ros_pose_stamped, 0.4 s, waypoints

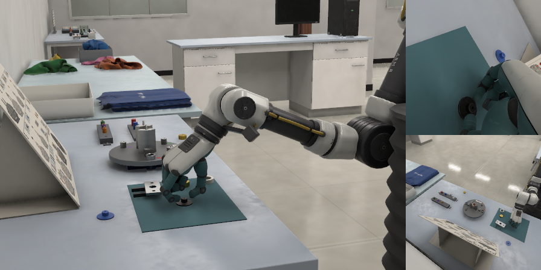R 550 -227 8, 6 -17 -98, 94 34 0, 12, tips 17 27 107, 18 64 108, 7 44 74, -10 40 66, -22 39 59. Base. Camera 746 770 407, -23 -94 -25, -97 24 -2
pose: {position: {x: 0.5496, y: -0.2269, z: 0.0080}, orientation: {x: 0.570, y: 0.816, z: -0.052, w: 0.073}}
gripper: {position: 0.0118}
thumb: {thumb_x: 0.0172, thumb_y: 0.0270, thumb_z: 0.1066}
index: {index_x: 0.0176, index_y: 0.0640, index_z: 0.1076}
middle: {middle_x: 0.0066, middle_y: 0.0435, middle_z: 0.0738}
ring: {ring_x: -0.0098, ring_y: 0.0399, ring_z: 0.0659}
little: {little_x: -0.0216, little_y: 0.0389, little_z: 0.0592}
base: {forward: 0.0000, left: 0.0000, turn_left: 0.000}

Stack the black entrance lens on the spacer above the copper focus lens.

pose: {position: {x: 0.5496, y: -0.2271, z: 0.0011}, orientation: {x: 0.570, y: 0.816, z: -0.052, w: 0.074}}
gripper: {position: 0.0069}
thumb: {thumb_x: 0.0173, thumb_y: 0.0307, thumb_z: 0.1057}
index: {index_x: 0.0182, index_y: 0.0622, index_z: 0.1075}
middle: {middle_x: 0.0066, middle_y: 0.0435, middle_z: 0.0739}
ring: {ring_x: -0.0098, ring_y: 0.0400, ring_z: 0.0654}
little: {little_x: -0.0213, little_y: 0.0388, little_z: 0.0584}
